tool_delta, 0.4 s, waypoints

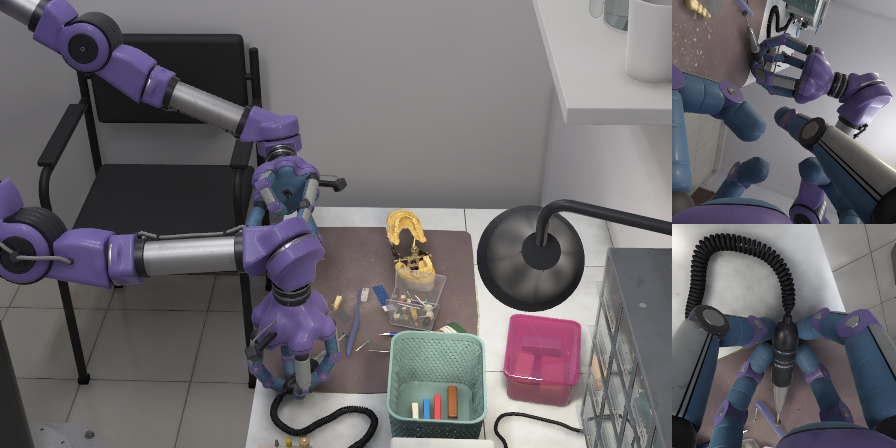R -88 1171 1232, -1 100 -1, -24 0 97, 28, tips 0 -24 176, 26 3 177, 4 23 176, -21 -6 175. L -96 1058 1483, 14 22 -97, 87 -50 1, 14, tips 0 0 179, 34 0 132, 0 -34 132, -34 0 132. Camera 1186, -1 57 82, 100 2 0

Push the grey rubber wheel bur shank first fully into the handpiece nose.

R499504488500499500486t501525484i459489470m492464475r531516479 L500500500500500500499t500500499i500500500m500500500r500500501
